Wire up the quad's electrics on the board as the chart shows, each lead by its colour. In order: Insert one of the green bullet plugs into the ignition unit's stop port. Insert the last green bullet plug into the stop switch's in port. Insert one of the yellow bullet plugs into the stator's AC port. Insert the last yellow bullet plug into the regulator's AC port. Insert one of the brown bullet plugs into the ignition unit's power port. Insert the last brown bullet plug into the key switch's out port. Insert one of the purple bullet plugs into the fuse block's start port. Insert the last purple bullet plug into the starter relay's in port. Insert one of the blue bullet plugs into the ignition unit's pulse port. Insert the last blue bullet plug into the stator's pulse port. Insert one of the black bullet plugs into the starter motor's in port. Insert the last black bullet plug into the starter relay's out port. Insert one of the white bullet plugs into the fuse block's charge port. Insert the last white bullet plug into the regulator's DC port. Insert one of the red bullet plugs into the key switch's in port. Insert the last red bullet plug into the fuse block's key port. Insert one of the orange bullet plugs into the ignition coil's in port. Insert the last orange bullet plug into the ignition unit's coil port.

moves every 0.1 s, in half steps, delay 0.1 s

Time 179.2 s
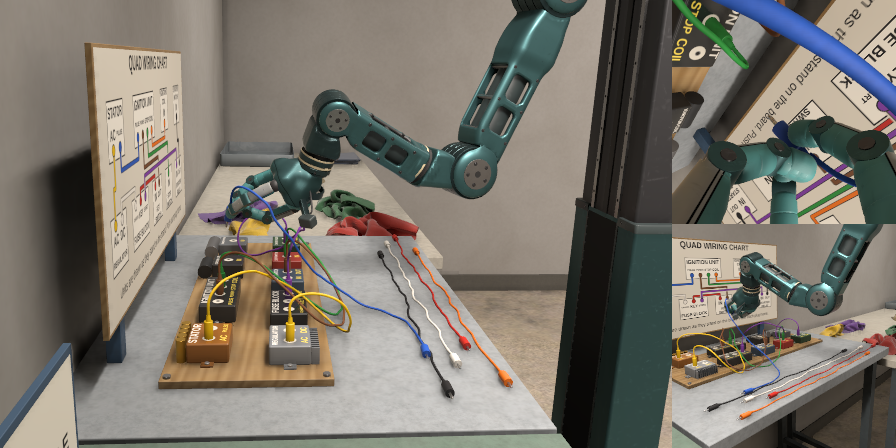C513 R458562521414551508448415487010t500515631i511506651m489506651e557542534

R490570429479502476500
R493584467489500477500
R494576494495498483500
R496558501497498489500
R499532501
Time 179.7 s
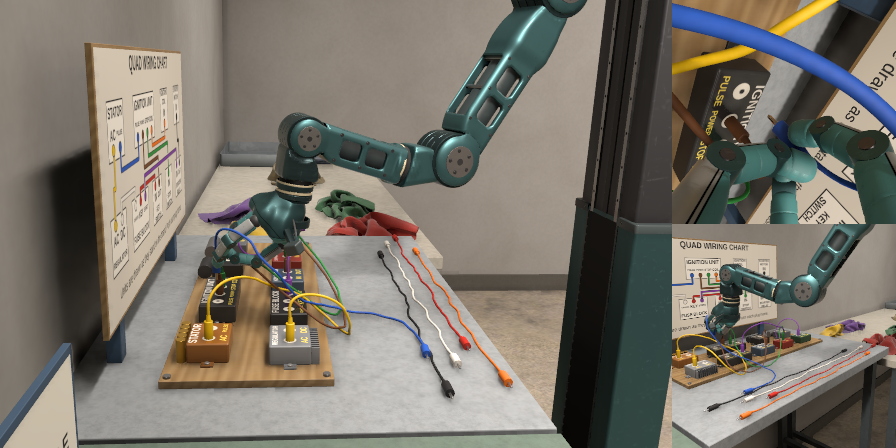C513 R456579504426568500432426502010t500515631i511506651m489506651e548537529

hold
R501502501501500499500
hold
hold
R500506500
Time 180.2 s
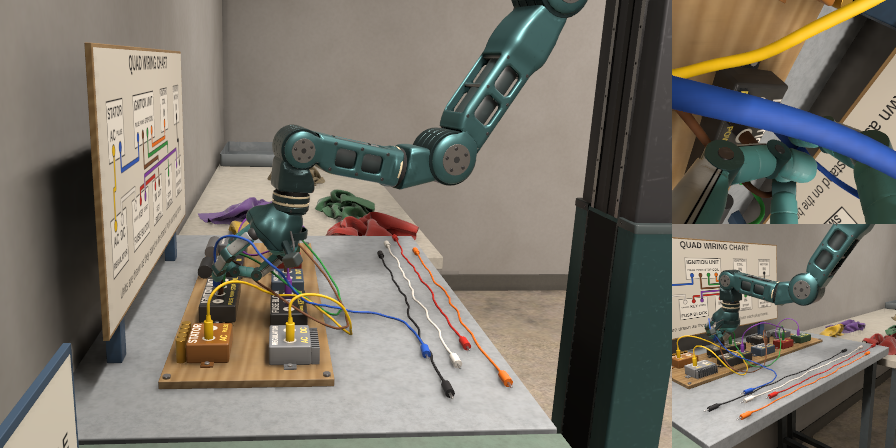C513 R456584504428570500430428501010t500515631i511506651m489506651e547536529

R500512500501500501500
R500514500
R500512500
R500510500
R500510500
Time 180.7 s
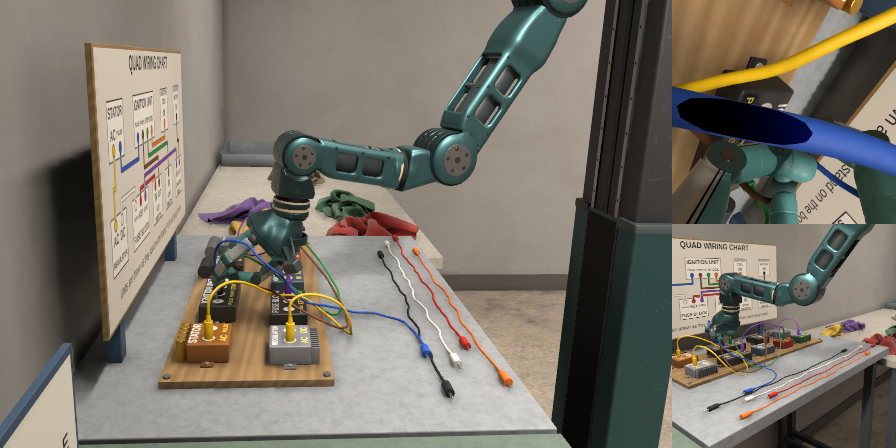C513 R456586504428569500431428501010t500515631i511506651m489506651e547536529

R500510500
R500510500
R500512500
R500514500
hold
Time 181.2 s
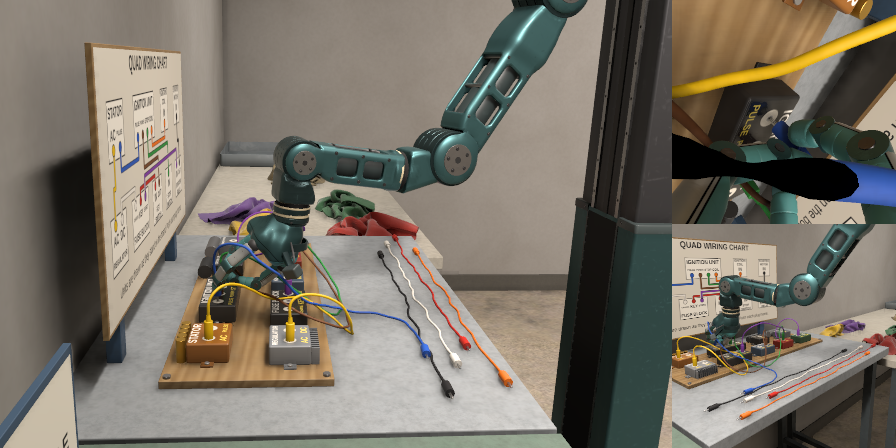C513 R456588504428569500431428501010t500515631i511506651m489506651e547536529

hold
hold
R499512501
R501514501
hold
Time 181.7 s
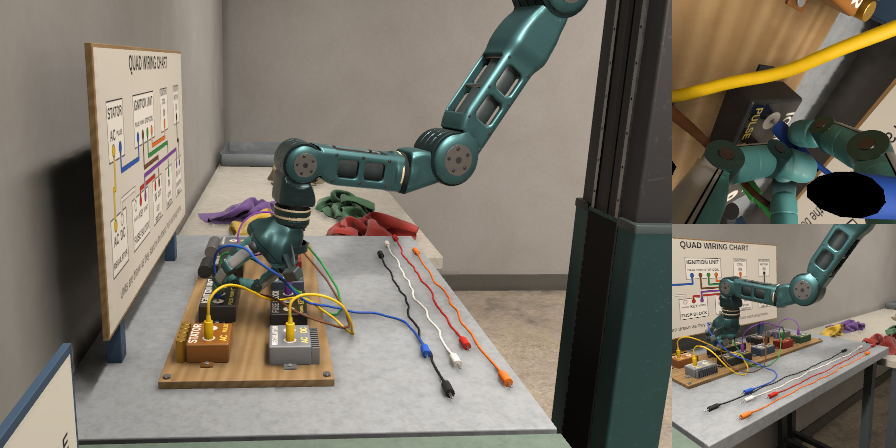C513 R456589504427569500431427501010t500515631i511506651m489506651e547536529

hold
hold
Rt500499502i502501499m498501499
Rt500500499i510506499m490506499
Ri510506498m490506498
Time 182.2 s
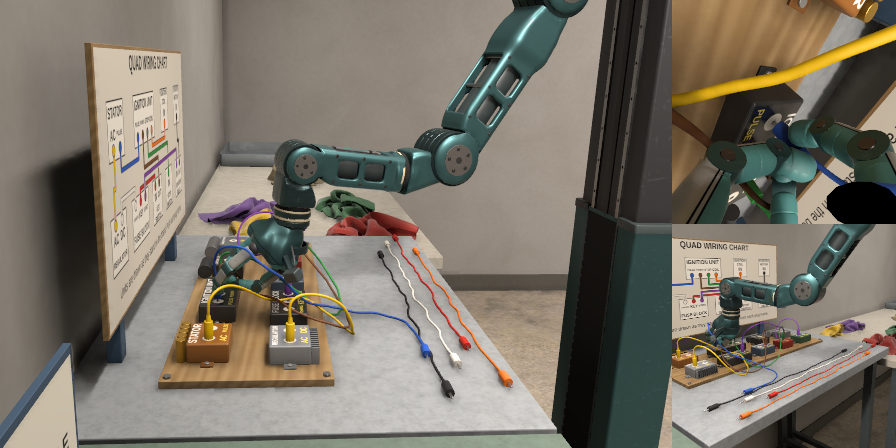C513 R456589504427569500431427501011t500514632i512507651m489507651e547536529

Ri509505499m490506499
R499500501t500500499i500500501m498501502
Ri496498502m504498503
Ri495497502m510494501
Rm510494501
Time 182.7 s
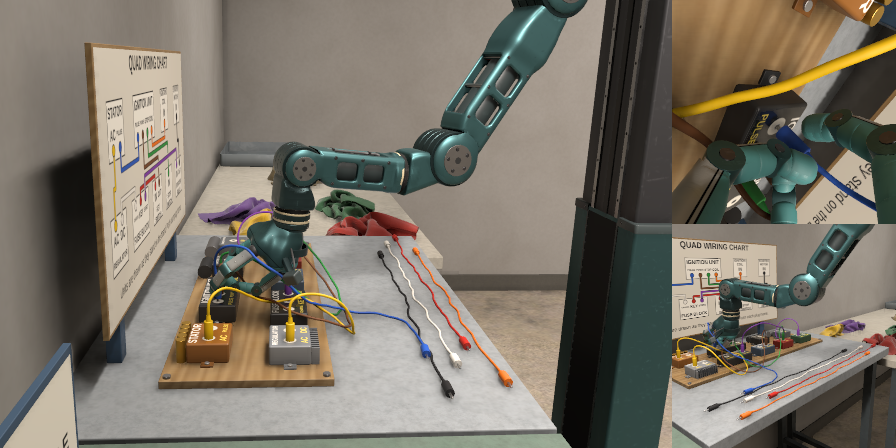C513 R456590504428569500431428501022t500515630i519511651m482510651e547536529

Rt500500501m503498501
Rm496502501
Ri498499500m492505500
Rt500499501m489506500
Rt500499502m496502501
